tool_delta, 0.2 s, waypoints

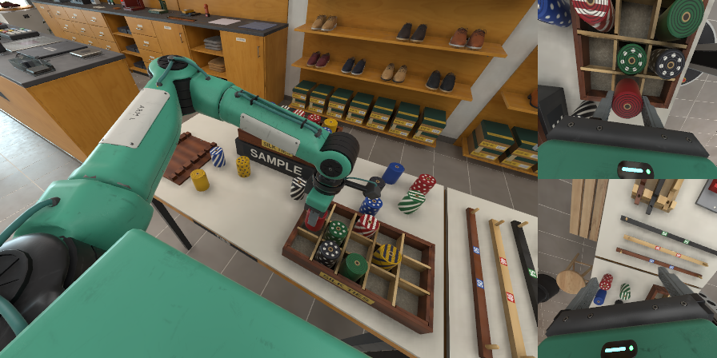R 660 301 321, -1 100 0, -4 0 -100, 110. L 129 459 290, -1 100 0, -56 0 -83, 49. Base. Camera 563, 0 74 67, 100 0 0

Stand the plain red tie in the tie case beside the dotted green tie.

R500500500500500500500 L499500527500500500491 B500500500
